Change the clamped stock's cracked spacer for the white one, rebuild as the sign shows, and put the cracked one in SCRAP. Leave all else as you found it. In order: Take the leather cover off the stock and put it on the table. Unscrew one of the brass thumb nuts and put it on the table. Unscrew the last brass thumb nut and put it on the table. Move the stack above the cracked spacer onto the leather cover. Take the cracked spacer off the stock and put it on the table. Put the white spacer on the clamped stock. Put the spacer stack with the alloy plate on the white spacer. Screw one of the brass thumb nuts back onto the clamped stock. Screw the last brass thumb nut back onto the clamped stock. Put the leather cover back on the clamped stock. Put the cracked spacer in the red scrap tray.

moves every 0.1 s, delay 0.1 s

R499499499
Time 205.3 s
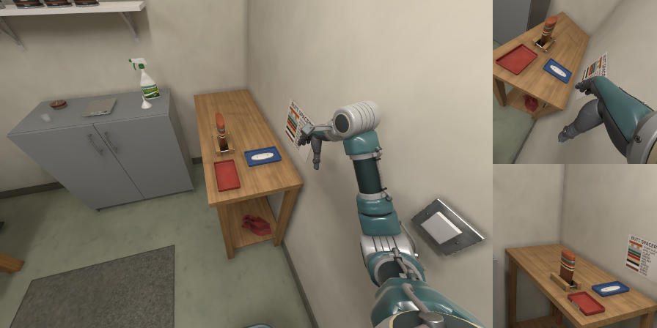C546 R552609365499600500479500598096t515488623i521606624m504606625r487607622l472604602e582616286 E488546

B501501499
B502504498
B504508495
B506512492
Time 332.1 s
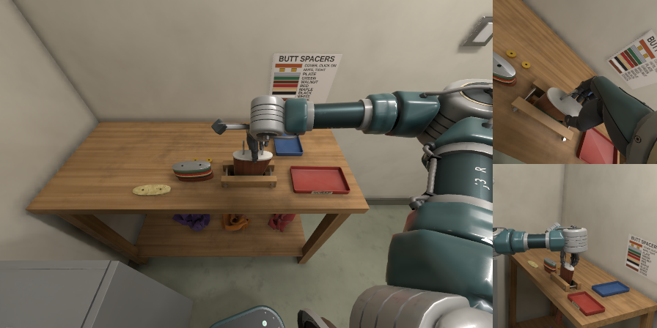C548 R510608353504600496493504600039t515521625i521575625m504574625r487569621l472569609e592546310 E482548

Rt500498500i500501500m500502500r500502500l500502500
Rt500497500i500502500m500502500r500503500l500503500
Rt500496500i500503500m500503500r500504500l500504500
Rt500491500i500509500m500507500r500512500l501510500
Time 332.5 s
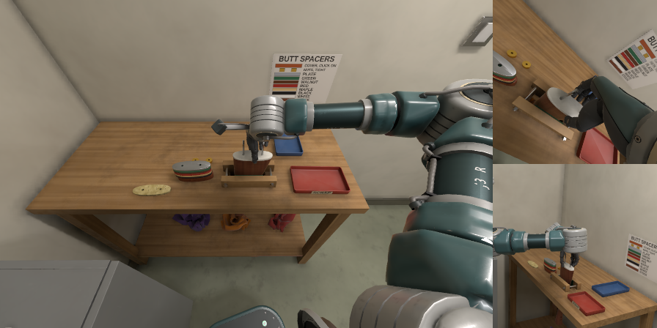C548 R510608353505600496493504600044t515518625i521578626m504577626r487572622l472572609e592546311 E482548

R502500499i500507500l500512500
Ri500503500m500504500
Rt500499500i500498500l500505500
hold
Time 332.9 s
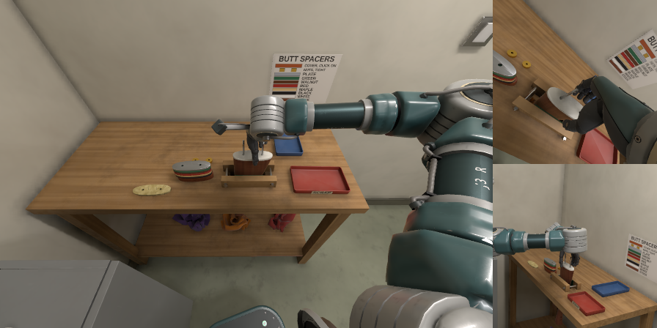C548 R510608353505600496493504600057t515511625i521583626m504583626r487582621l472585609e592546310 E482548

hold
Rm500499500r500499500l500499500
Rt500505499i500498499m500498499
R501494499t500501500i500499500m500499500
R501483499501500501500t500504500i500498500m500498500
R502470499501500502500t500502500m500499500
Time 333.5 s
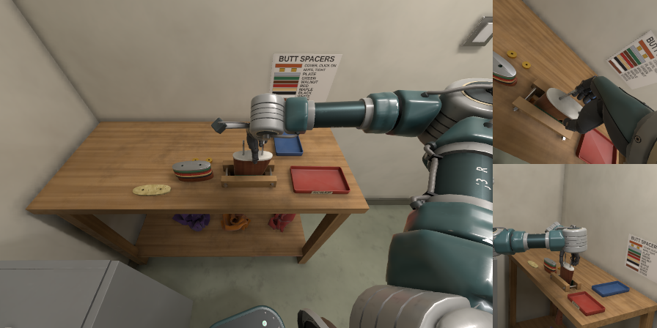C548 R510605353504600496493504600052t515514625i521581626m504581625r487582622l472584609e593545310 E482548

R503458499501500502500t500500499i500499500m500500499
R495456499501499503500t500497500i500501500m500501500r500501500e492481501
R480464498500498503500l500501500
R465478498500497503500
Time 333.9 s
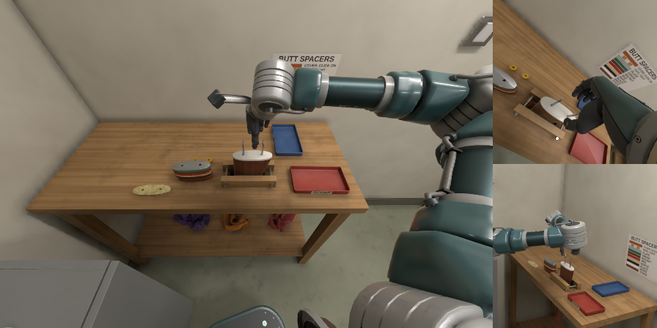C548 R507590353500600498492502600053t515513624i521581626m504581625r487582622l472584609e593540308 E482548

R456491499500497503500t500499500i500501500
R452499499501497503500
R451501498501497503500
R451502497501497503500
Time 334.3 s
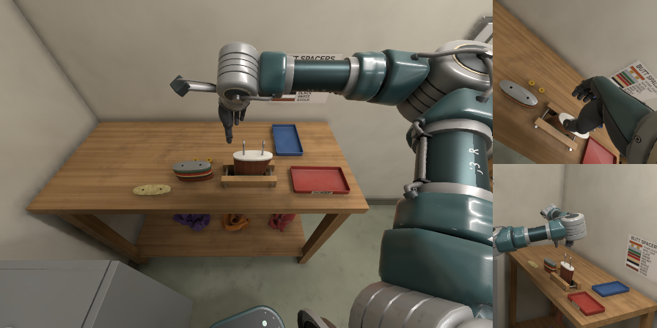C548 R488586353497600498488502599055t515512625i521582626m504581625r487582622l472585609e580535315 E482548

R452504498501498504500
R454512498500498504500
R459523499500497503500e455510513
R467534499500497502500e462516511
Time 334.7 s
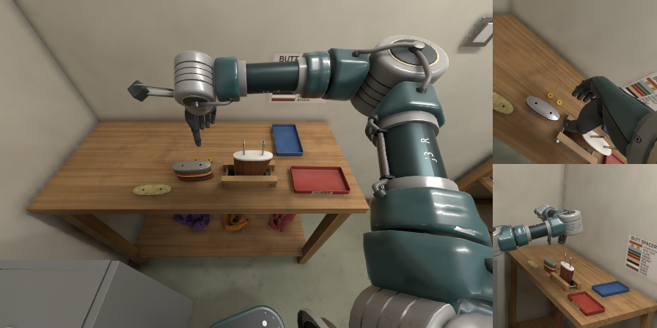C548 R465591353493600498484501599055t515512625i521582626m504581625r487582622l472585609e559536323 E482548

R478542499501497501500e471521509
R489543499500498501500
R496536499
R500523499500499501500
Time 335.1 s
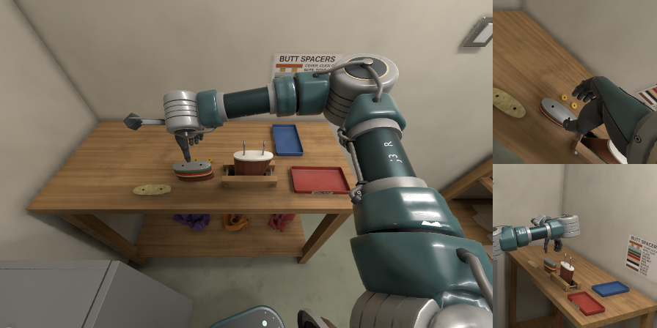C548 R458608353492600498481500598055t515512625i521582626m504581625r487582622l472585609e552544325 E482548

R502510498
R502502499
hold
hold
R502513499500501500500
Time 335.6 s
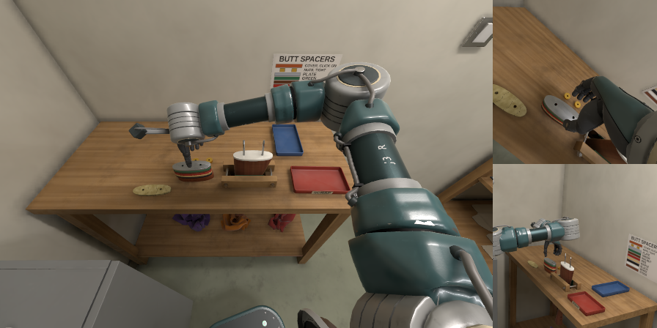C548 R458610353491600498480500598055t515512625i521582626m504581625r487582622l472585609e552546326 E482548

R502525499500502500500
R502529499500502500500
R502525500
R502523499
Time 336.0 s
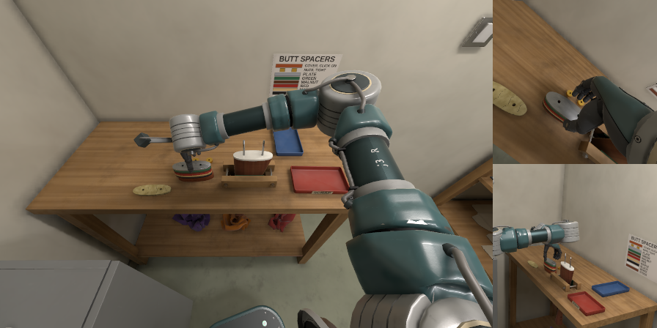C548 R459620353492600498482500598055t515512625i521582626m504581625r487582622l472585609e550551326 E482548

R502522499
R501522499
R501521499
R501512499
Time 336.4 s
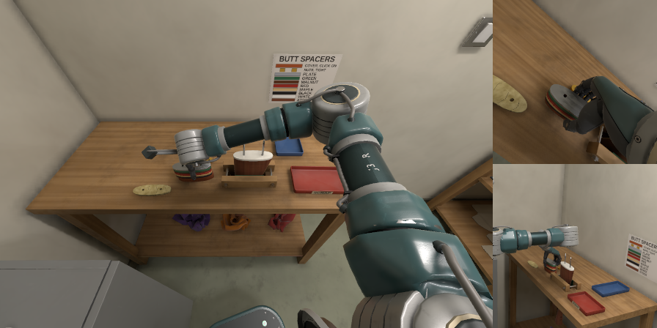C548 R459629353492600498482500598055t515512625i521582626m504581625r487582622l472585609e549557327 E482548

R502504499
hold
hold
Rt500503500i500497500m500497500r500497500l500497500
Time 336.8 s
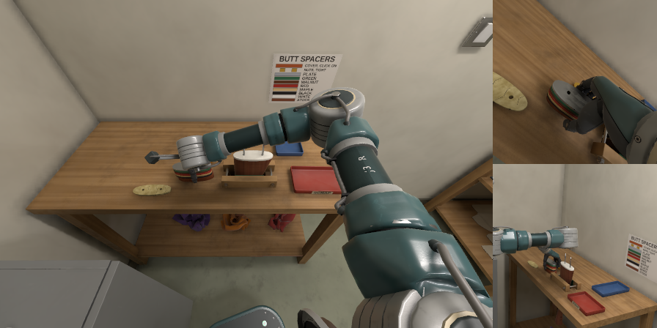C548 R459631353492600499482500598055t515512625i521582626m504581625r487582622l472585609e549557327 E482548

Rt500505500i500495500m500495500r500495500l500495500
Ri500495500m500495500r500495500l500495500
Rt500505500i500495500m500495500r500495500l500495500
Rt500504500i500494500m500495500r500495500l500495500
Rt500504500i500494500m500495500r500495500l500495500
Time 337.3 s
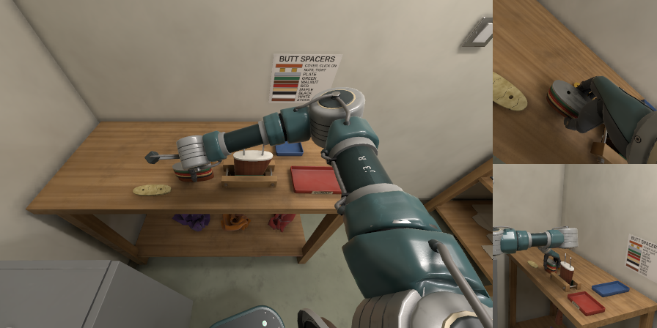C548 R459631353492600499482500598045t515517625i521577626m504576625r487577622l472579609e549557327 E482548

Rt500502500i500498500m500499500r500494500l500495500
Rt501507499i500497499m500500499
R501500498t501508498m500500499
R501495499t501511498i500493499m500496499r500497500l500496500
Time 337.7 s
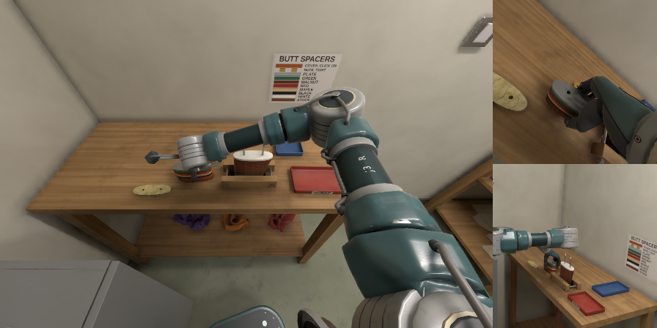C548 R459631353492600499482500598041t515518625i521574626m504574625r487570622l472573609e549557327 E482548

R501488499t500511498i499492499
R501479499t500511498i499491498
R502476499t500513497i499491498m500496499
R502483500t501515497i500490498r500497499
